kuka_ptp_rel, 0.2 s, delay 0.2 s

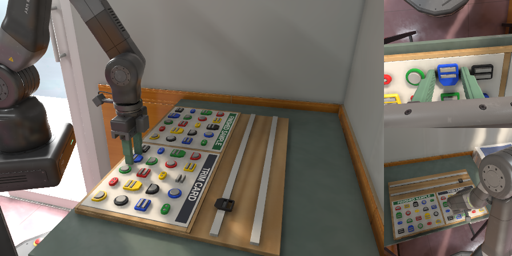R joints 13 35 115 0 30 13, 377 -140 30, 0 0 -100, 43 90 0, 41. Torso joints 430. Camera 430 -854 439, 13 89 -43, 99 -15 -2

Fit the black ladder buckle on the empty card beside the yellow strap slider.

PTP_REL {A1 1.09, A2 -1.88, A3 -1.95, A4 0.01, A5 3.90, A6 -4.58}
GRIP(47.9)
